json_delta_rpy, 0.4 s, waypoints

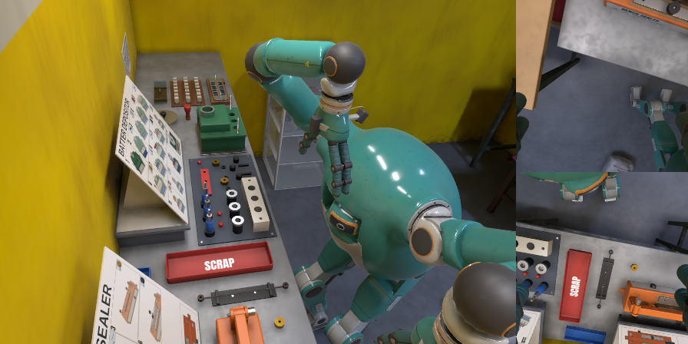R 300 53 374, 0 0 -100, 0 100 0, 126, tips 0 -75 146, 12 74 147, -12 74 147. L 394 464 301, 0 0 -100, 0 -100 0, 126, tips 0 75 145, 12 -74 147, -12 -74 147. Base. Camera 725 543 862, -38 -68 -63, -90 44 7

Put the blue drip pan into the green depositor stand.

{"right": {"position": {"x": -0.4, "y": -0.3, "z": 0.2}}, "left": {"position": {"x": -0.4, "y": -0.3, "z": 0.3}}, "base": {"forward": 4.5, "left": 37.2, "turn_left": 1.3}}
